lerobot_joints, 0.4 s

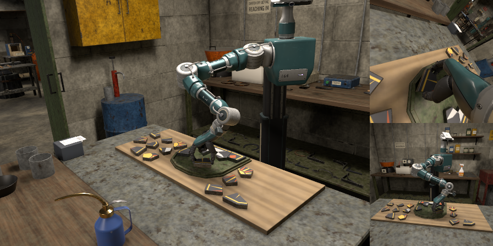R joints 58 74 -84 104 53 -99 144, 396 -453 78, -1 0 -100, -33 -94 0, 56, tips 15 12 125, 23 83 126, 6 81 125, -10 42 56, -22 42 51. Torso joints 773. Base. Camera 1536 -539 636, -95 2 -32, 4 100 -6
{"j1.pos": 58.3, "j2.pos": 74.4, "j3.pos": -83.9, "j4.pos": 104.2, "j5.pos": 53.0, "j6.pos": -98.8, "j7.pos": 143.9, "grip.pos": 58, "thumb_x.pos": 14.9, "thumb_y.pos": 11.6, "thumb_z.pos": 124.5, "index_x.pos": 23.4, "index_y.pos": 83.5, "index_z.pos": 125.6, "middle_x.pos": 5.8, "middle_y.pos": 81.0, "middle_z.pos": 125.4, "ring_x.pos": -10.0, "ring_y.pos": 42.3, "ring_z.pos": 56.0, "little_x.pos": -21.8, "little_y.pos": 41.6, "little_z.pos": 50.7, "t1.pos": 773.1, "forward.pos": 0.0, "left.pos": 0.0, "turn_left.pos": 0.0}

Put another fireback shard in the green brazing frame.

{"j1.pos": 55.8, "j2.pos": 74.1, "j3.pos": -82.8, "j4.pos": 99.3, "j5.pos": 58.3, "j6.pos": -99.6, "j7.pos": 152.4, "grip.pos": 43, "thumb_x.pos": 17.8, "thumb_y.pos": 49.5, "thumb_z.pos": 114.6, "index_x.pos": 21.7, "index_y.pos": 63.1, "index_z.pos": 122.8, "middle_x.pos": 5.8, "middle_y.pos": 61.2, "middle_z.pos": 120.3, "ring_x.pos": -10.2, "ring_y.pos": 42.5, "ring_z.pos": 55.9, "little_x.pos": -21.4, "little_y.pos": 41.6, "little_z.pos": 50.5, "t1.pos": 773.2, "forward.pos": 0.0, "left.pos": 0.0, "turn_left.pos": 0.0}
